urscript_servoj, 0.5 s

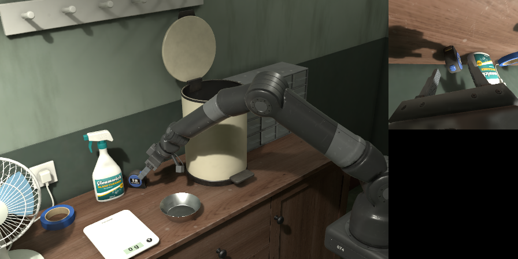R joints 44 48 -27 85 67 20 -58, 430 -703 76, 33 -55 -76, 84 54 -2, 68. Camera 1051 482 842, -53 -74 -42, -80 60 -5
servoj([0.7765, 0.8303, -0.4773, 1.4873, 1.1657, 0.3470, -1.0095])
rq_move(96)

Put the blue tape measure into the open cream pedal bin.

servoj([0.8069, 0.9451, -0.4608, 1.3621, 1.1700, 0.3494, -0.9783])
rq_move(189)
